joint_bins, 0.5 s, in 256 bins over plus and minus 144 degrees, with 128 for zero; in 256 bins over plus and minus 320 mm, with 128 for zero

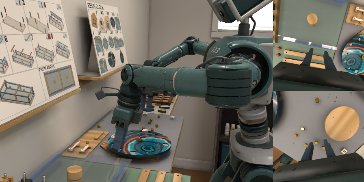R joints 100 57 -116 114 -92 64 5, 426 -229 79, 8 11 -99, 78 -63 -1, 35. L joints 117 82 -121 126 -97 76 43, 383 347 141, 20 -1 -98, -1 -100 0, 35. Torso joints 438. Base. Camera 149 1116 482, 23 -95 -22, -97 -24 2

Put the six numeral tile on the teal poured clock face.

125 133 128 114 131 131 84 81 128 128 128 128 128 128 128 82 128 128 128 128
